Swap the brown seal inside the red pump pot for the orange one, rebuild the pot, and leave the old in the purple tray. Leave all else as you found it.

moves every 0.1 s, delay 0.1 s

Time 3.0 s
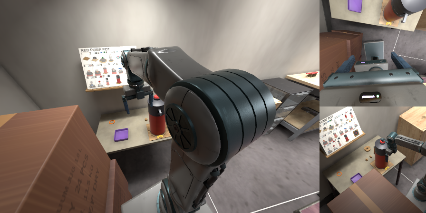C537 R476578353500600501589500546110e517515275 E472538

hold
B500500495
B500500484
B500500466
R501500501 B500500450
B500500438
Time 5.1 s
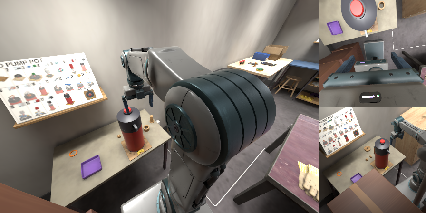C537 R476578352500600501589500546110e517515274 E472538

B539501516
B524500509
hold
hold
hold
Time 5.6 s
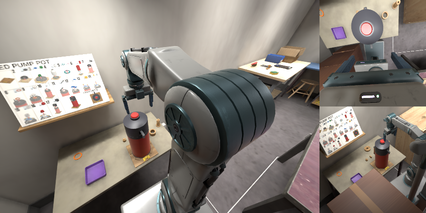C537 R476578353500600501589500546110e516515275 E472538

hold
hold
hold
E501500
E514508
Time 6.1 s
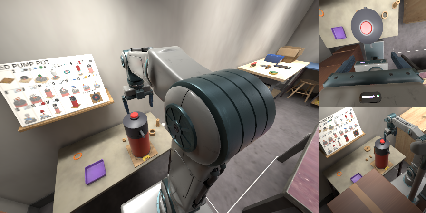C537 R476578353500600501589500546110e517515275 E472538

E542522
E574540
E597552
E600554
E581543
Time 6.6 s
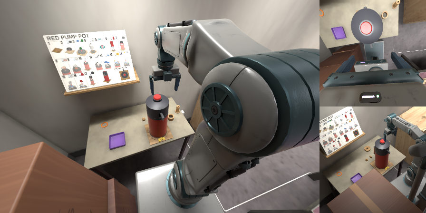C548 R521574357500600501599500512110e532511270 E492549

hold
hold
hold
hold
hold
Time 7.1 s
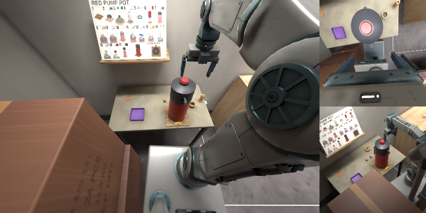C553 R542572353500600501600500495110e538510266 E502554

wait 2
R498493509500499500495
R496489520500498500476
R492500533500497500500
R490517539500495501490
R490532538500495501500
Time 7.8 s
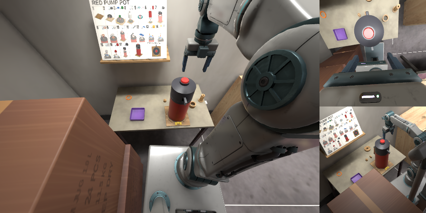C553 R540571363500600500600500499075e540510278 E502554

R492539531500495500500
R494535519500496500500
R497527510
R500515503501499500500
hold
